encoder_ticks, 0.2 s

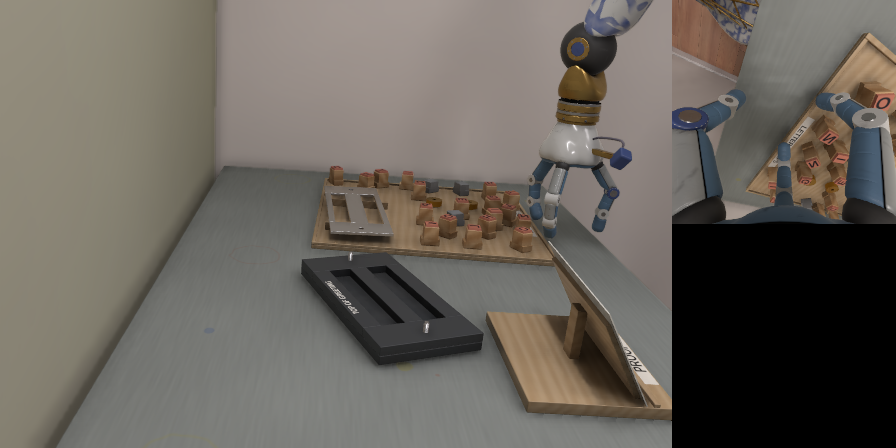R joints 32 22 -6 129 5 29 -39, 335 -207 32, -1 1 -100, 100 -5 -1, 86, tips 0 -56 147, 42 24 147, -42 25 147. Torso joints 542. Base. Camera 694 803 347, -2 -95 -32, -100 0 6
2407,2302,1977,3520,2109,2381,1603,86,0,-56,147,42,24,147,-42,25,147,542,0,0,2048

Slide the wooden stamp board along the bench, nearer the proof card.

2402,2321,1978,3486,2109,2392,1608,86,0,-56,147,42,25,147,-42,25,147,542,0,0,2048
